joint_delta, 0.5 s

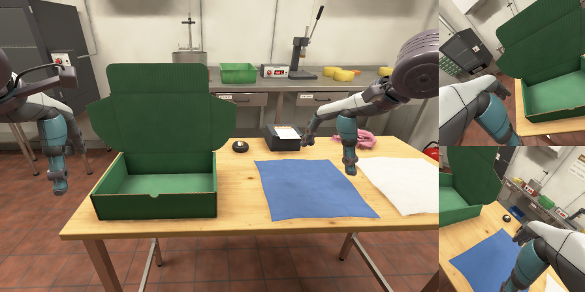R joints 52 105 -8 127 84 -58 40, 601 -440 157, 0 0 -100, 100 0 0, 119, tips 21 -14 152, 30 130 154, 6 130 155. L joints 124 47 -67 121 65 -96 67, 702 128 190, 0 0 -100, -100 0 0, 119, tips 22 14 152, 30 -130 154, 6 -130 154. Torso joints 290. Base. Head -20 29. Camera 261 -31 427, 83 -30 -48, -34 -94 0

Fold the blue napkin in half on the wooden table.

Rt500500500 B483421441
